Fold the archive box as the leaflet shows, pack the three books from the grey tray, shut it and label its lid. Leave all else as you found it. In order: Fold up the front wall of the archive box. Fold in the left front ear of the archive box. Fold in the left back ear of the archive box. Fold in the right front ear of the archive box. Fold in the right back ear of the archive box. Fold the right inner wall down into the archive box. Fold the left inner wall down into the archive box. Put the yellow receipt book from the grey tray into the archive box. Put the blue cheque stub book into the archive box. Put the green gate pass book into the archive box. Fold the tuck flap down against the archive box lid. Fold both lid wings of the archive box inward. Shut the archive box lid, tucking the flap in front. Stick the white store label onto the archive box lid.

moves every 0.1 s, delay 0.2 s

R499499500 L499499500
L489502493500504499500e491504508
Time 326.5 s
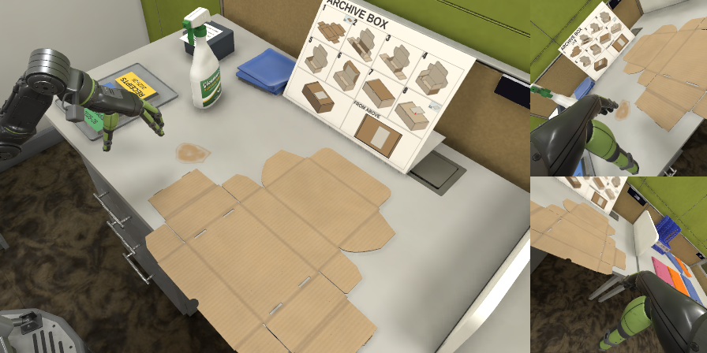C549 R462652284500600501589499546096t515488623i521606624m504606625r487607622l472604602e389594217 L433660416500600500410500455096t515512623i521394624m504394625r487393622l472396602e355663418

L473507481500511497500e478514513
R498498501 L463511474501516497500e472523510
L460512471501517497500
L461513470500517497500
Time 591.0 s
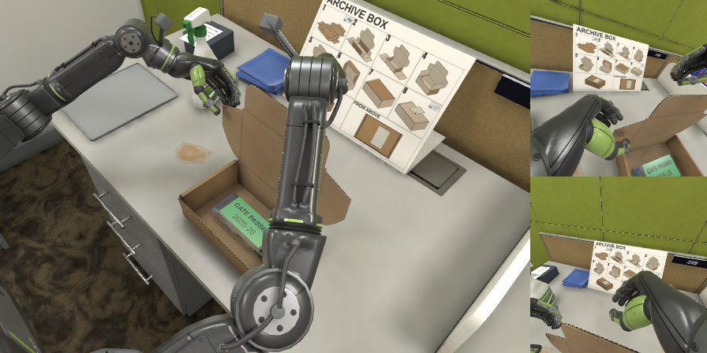C549 R519620411467581548573490568012t515533624i521560625m504561625r488561622l472563609e505620304 L485643424549561438427489432036t515479625i521427625m504427625r488427622l473425609e376647419

R496503497 L523498474t500489500i500510500m500509500r500510500l500509500
R497503497 L514499484t500495500i500505500m500504500r500505500l500505500
R497504496 L504499494t500495500i500506500m500504500r500506500l500505500
R497504497 Lt500495500i500506500m500504500r500506500l500505500
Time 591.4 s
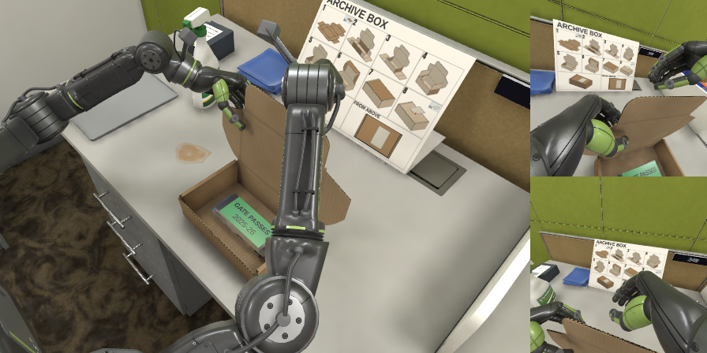C549 R518622410466581548573490568012t515533624i521560625m504561625r488561622l472563609e506622302 L496643412549561438427489432021t515471625i521435626m504434625r488435622l473432609e386647417

R496503496 Lm500504500l500505500
R493498492 Lt500495500i500506500m500505500r500506500l500506500
R488493488 Lt500495500i500506500m500505500r500506500l500506500
R485492486 Lt500495500i500506500m500505500r500506500l500506500
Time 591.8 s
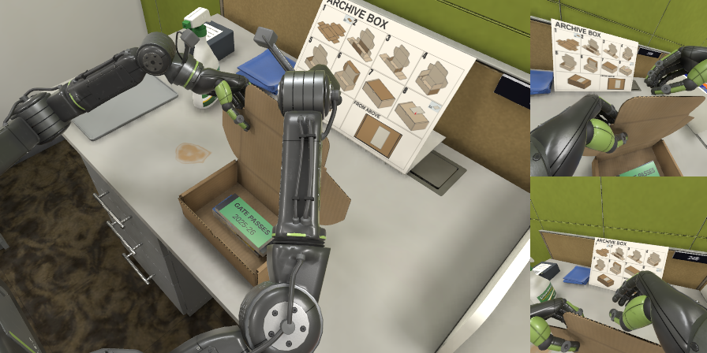C549 R516624408466581548573490568012t515533624i521560625m504561625r488561622l472563609e508624301 L496643412549561438428489432010t515465625i521442626m504439625r488441622l473438609e387647416

R484494485499500500500t500493500i500506500m500506500r500506500l500507500 Lt500499499i500505499m500505500r500505500l500506500
R486498486498499502500t500491500i500507500m500507500r500507500 Lt500499499m500505500l500505500
R488501489497499503500t499490500i500505500m500505500r500505500 Lm500505500
R491507491495500506500t499482500i500511500m500511500r500510500l500510500 Lt501488497i500503499m500500499r500502499l500504500
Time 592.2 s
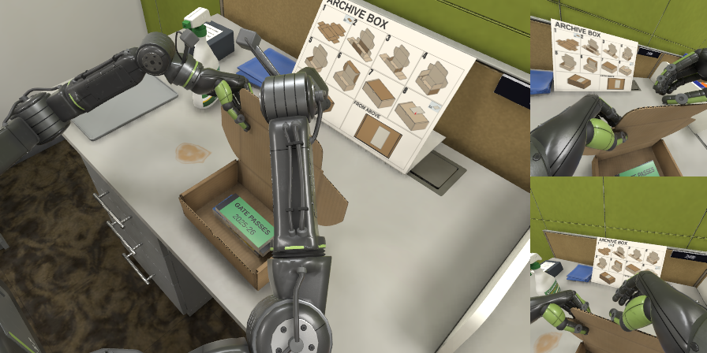C549 R510622403466582547573491568016t516532624i521563625m504564625r488564622l472566609e510624296 L496643412549561438427489432004t515466625i521449625m504445625r488448622l472445610e387647417

R492513493492500509500t498486500i500505500m500505500r500505500l500505500 Lt503474491i499509496m500502497r500504498
R493519494491500510500t498477499i500513500m500512500r500511500l500512500 Lt505462483i499515493m500505496r501505498l501502499
R493524494491499509500t496484500i500505500m500505500r500505500l500505500 Lt505459480i499513493m500506497r501506497l501504498
R494526495492499509500t495478499i500509500m500509500r500509500l501507500e500508503 Lt506460481
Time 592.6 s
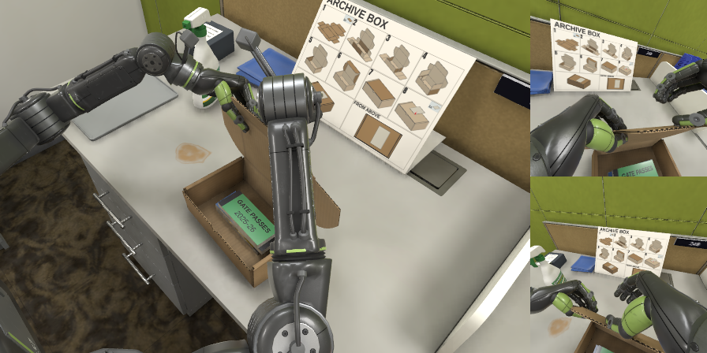C549 R506625399458581540573505568037t518521623i521573625m504573625r488573622l472575609e511624296 L496643411548561438427489432000t514467625i520455623m504449623r487448622l472447610e387647416

R496527497492500507500i500504500m500504500r500505500e500506501 Ll501503499
R497525498495500504500t492485499l500503500e501509501 Ll501503499
R496523499497499500500t491489500
R496517499t490491500 Lt511461482l499503499
